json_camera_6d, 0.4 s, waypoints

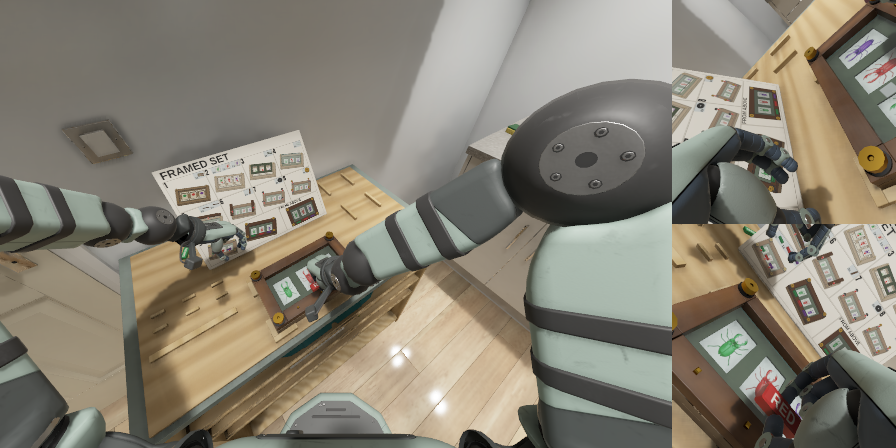R -40 150 552, 0 68 73, -58 -60 55, 5, tips 15 26 90, 15 51 91, 5 38 53, -8 36 47. L -267 71 584, 0 69 73, -57 60 -56, 34, tips 13 -16 105, 20 -62 106, 5 -62 106, -8 -34 55. Base. Head 0 47. Camera 1450, 0 -68 -73
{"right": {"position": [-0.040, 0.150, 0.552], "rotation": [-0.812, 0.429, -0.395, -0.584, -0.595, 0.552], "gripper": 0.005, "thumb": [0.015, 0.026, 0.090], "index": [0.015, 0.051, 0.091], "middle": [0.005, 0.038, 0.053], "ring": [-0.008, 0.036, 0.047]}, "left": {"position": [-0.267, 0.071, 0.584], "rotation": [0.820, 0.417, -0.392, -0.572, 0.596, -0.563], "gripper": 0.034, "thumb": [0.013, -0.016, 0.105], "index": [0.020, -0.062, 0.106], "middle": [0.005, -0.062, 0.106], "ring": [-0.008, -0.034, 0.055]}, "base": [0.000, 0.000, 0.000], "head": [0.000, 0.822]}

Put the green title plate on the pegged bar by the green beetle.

{"right": {"position": [-0.042, 0.149, 0.553], "rotation": [-0.812, 0.430, -0.395, -0.584, -0.596, 0.551], "gripper": 0.000, "thumb": [0.016, 0.032, 0.087], "index": [0.016, 0.045, 0.088], "middle": [0.005, 0.038, 0.053], "ring": [-0.008, 0.035, 0.048]}, "left": {"position": [-0.269, 0.071, 0.586], "rotation": [0.815, 0.421, -0.397, -0.579, 0.593, -0.560], "gripper": 0.034, "thumb": [0.013, -0.016, 0.105], "index": [0.020, -0.062, 0.106], "middle": [0.005, -0.062, 0.106], "ring": [-0.008, -0.034, 0.055]}, "base": [0.000, 0.000, 0.000], "head": [0.000, 0.822]}
